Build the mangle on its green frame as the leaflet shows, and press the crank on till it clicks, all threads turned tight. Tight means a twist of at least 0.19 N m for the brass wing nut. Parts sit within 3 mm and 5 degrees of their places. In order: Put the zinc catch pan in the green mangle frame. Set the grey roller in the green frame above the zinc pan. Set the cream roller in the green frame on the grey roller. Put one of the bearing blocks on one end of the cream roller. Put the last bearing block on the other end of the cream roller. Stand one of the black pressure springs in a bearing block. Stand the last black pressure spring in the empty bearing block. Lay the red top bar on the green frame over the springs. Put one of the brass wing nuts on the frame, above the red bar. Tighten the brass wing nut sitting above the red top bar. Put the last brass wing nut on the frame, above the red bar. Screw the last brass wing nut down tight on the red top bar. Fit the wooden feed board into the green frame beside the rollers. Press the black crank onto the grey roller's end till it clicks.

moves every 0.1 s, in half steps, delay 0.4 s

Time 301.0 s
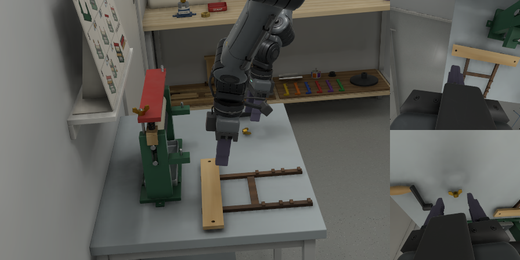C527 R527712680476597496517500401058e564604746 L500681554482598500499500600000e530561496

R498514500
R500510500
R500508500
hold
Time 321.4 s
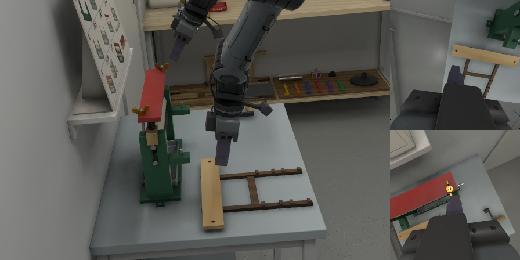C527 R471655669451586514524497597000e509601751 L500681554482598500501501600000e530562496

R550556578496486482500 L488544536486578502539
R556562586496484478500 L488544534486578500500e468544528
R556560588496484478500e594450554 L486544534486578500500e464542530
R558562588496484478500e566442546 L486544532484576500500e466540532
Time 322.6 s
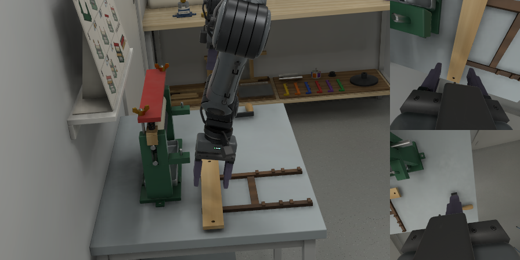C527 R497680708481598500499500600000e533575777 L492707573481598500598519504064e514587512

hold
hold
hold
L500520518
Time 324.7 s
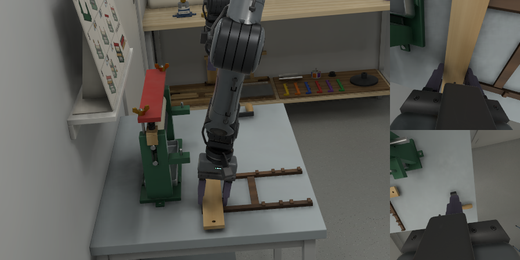C527 R498681709483598500499500600000e533575777 L492724579481598500598519501052e512599524

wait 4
L500476502
L502450506
L502444516e494476480
L506444532
L508434554
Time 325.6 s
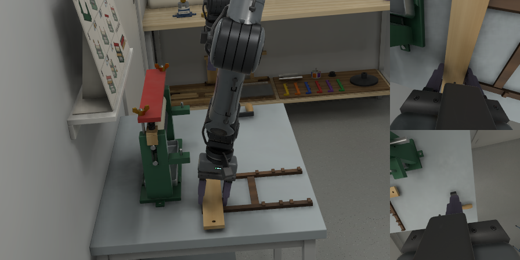C527 R498681709483598500499500600000e533575777 L492723579481598500598519501052e512599524

L510422568
L506422572
L498428568
L488442558
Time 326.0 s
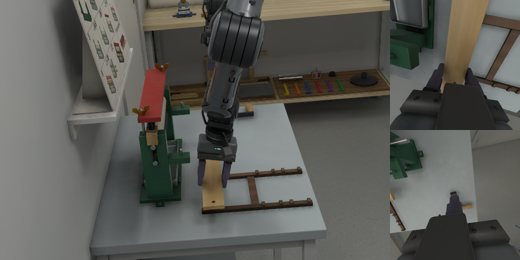C527 R498681709483598500499500600000e533575777 L493710585481598500598519501052e511595519

L476456550
L456464554
L440470558e502552568
L440480548e494542568
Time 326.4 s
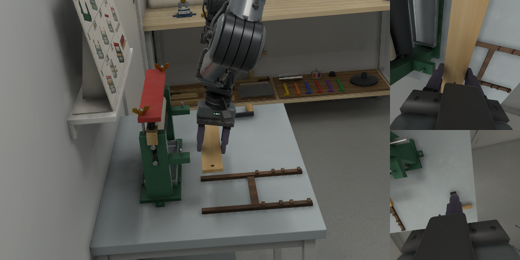C527 R498681709483598500499500600000e533575777 L494694600481598500598519501052e512597521

L446490534e488528554
L456502522e482512536
L466512514500500500500e478502520
L480510506
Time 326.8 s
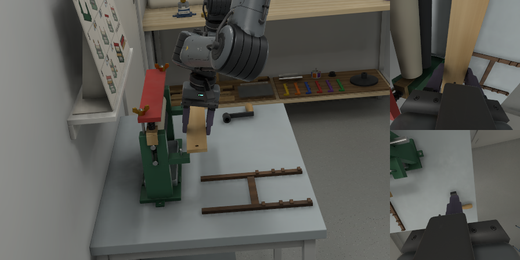C527 R498681709483598500499500600000e533575777 L485687610481598500598519501052e513606532

L494504502
hold
hold
hold
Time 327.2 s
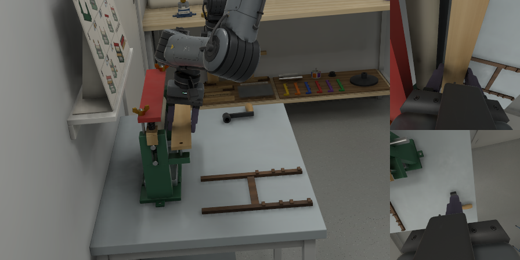C527 R498681709483598500499500600000e533575777 L474688616481598499598519501052e509610541

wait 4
L502498502
hold
hold
hold
L500502502
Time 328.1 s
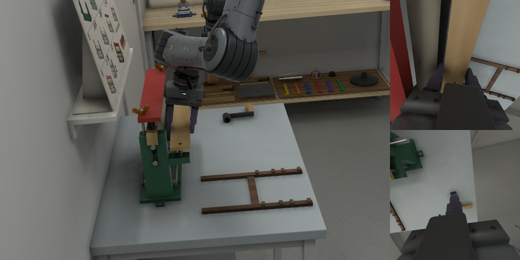C527 R498681709483598500499500600000e533575777 L474688616481598500598519501052e509609541

L500504506
L500504508
L500504508
L500506506
L500508504500500500500
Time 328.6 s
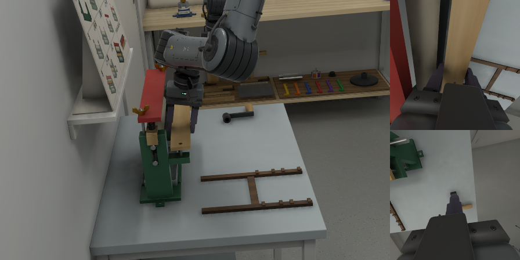C527 R498681709483598500499500600000e533575777 L474688617481598500598519501052e509610541

L500508502
L500508500
L502510500
L502512502
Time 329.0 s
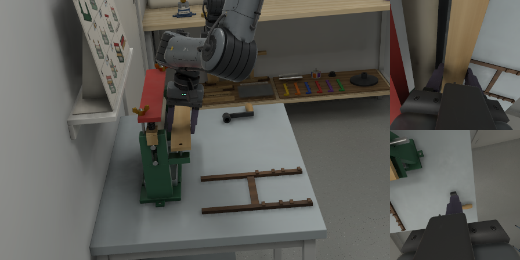C527 R498681709483598500499500600000e533575777 L474689618481598500598519501052e508610542

L502510502
L502510502
L500510502
L500510502
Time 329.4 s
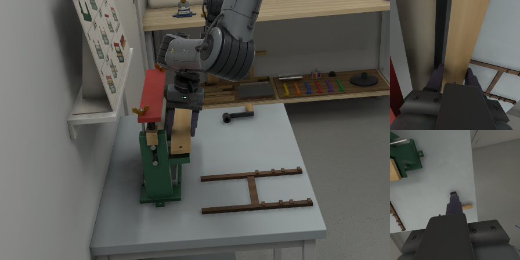C527 R498681709483598500499500600000e533575777 L474692618481598499598519500052e507610542

L502506502
L502502502
hold
hold
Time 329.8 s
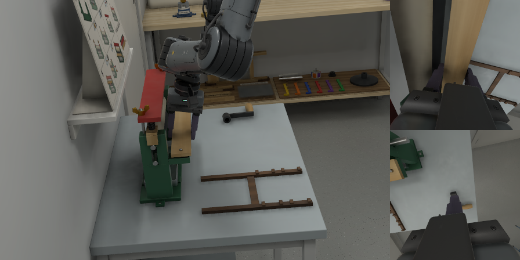C527 R498681709483598500499500600000e533575777 L474694618481598499598519501052e506609542

L500500502500500500500
hold
hold
hold
L500500502500500500510
L500500502500500500507
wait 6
L500500498
hold
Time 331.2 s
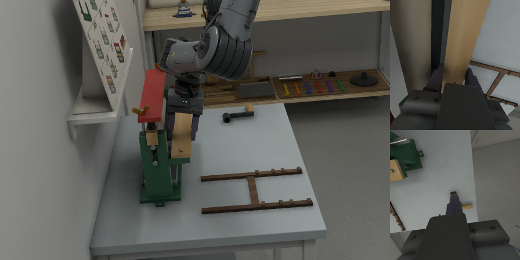C527 R498681709483598500499500600000e533575777 L474694618481598499598519501052e506609542

hold
hold
R518520498500500508526 L506482500
R534540498498498514500 L512466500
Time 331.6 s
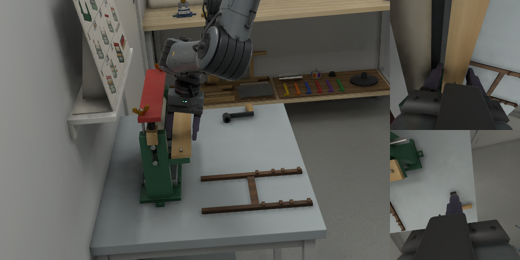C527 R498681709483598500499500600000e533575777 L474694618481598500598519500059e506609542

R548550498498498516500 L518468494500500498500
R548556500500498520500e552540476 L512478486502500498500
R554560500500498524500e560550466 L510484478504500498500
R564568498500496526500 L518490458510500498500
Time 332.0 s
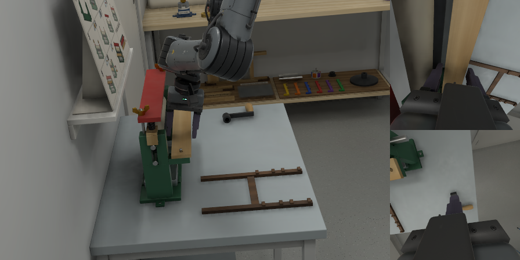C527 R500684709479598500499500600000e535575777 L475691618480598500598520501059e507609542

R566572500500496528500 L522494438514500496460
R558562496500498524500 L518494416518502494460
R546546496500498518500 L512492410522502494460
R522524498500498510500 L506496412524502494500
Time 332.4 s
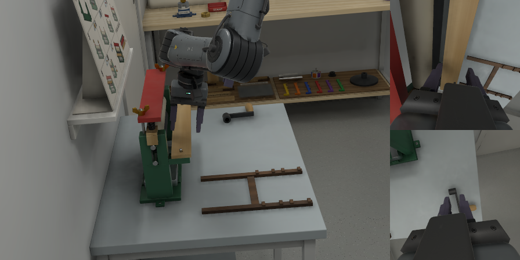C527 R512697709465594498497501600026e545582772 L478687615482598502598518501059e511609539

R508508500 L502506420524502494460
L492514434522502496463
L482518448522502496500
L468522464522502494500
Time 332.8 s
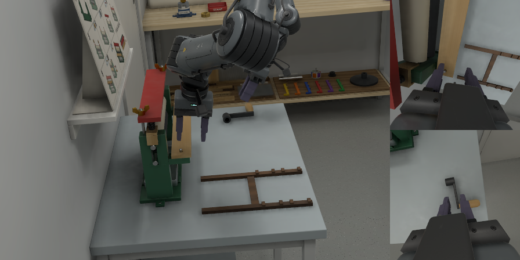C527 R523709708451587497494500600026e555593762 L482685596486598517599514502045e517595518

L452524476522502494500
L434530480528504492500
L424536474532504490500
L432528478530502492500
